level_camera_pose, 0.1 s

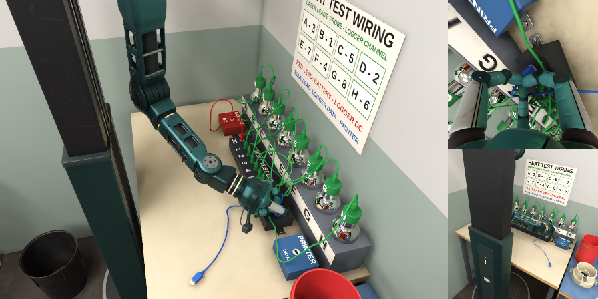R 161 728 593, 70 69 18, -52 32 79, 0, tips 0 -9 137, 5 3 134, -9 5 137. Base. Camera 797, 1 65 76, 100 -1 0
R540682398570569518448532579000t500500500i500500500m500500500 B500500500

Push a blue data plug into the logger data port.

R540685398568571518447531579017t500521481i478488476m526485471
